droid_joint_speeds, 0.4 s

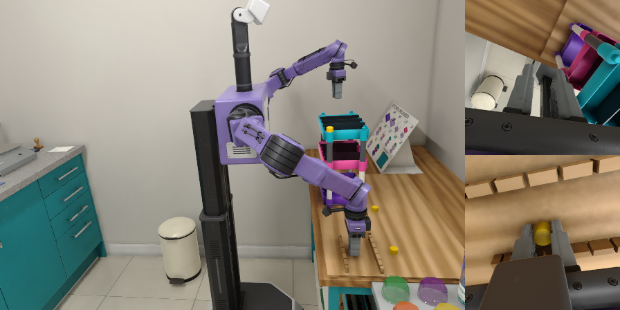R joints 96 68 49 110 -83 -66 63, 414 -332 844, -1 0 -100, 0 -100 0, 24. L joints 115 74 91 106 -18 -144 -74, 440 361 1217, 0 -1 -100, 24 -97 1, 25. Torso joints 836. Base. Camera 232 -1342 1550, -17 93 -33, 98 15 -9

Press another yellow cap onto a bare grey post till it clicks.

[0.20, 0.04, 0.16, 0.22, 0.25, -0.40, 0.23, 0.99, -0.01, 0.00, 0.00, 0.00, -0.01, 0.01, -0.01, 0.74, 0.002, 0.000, 0.000, 0.000]
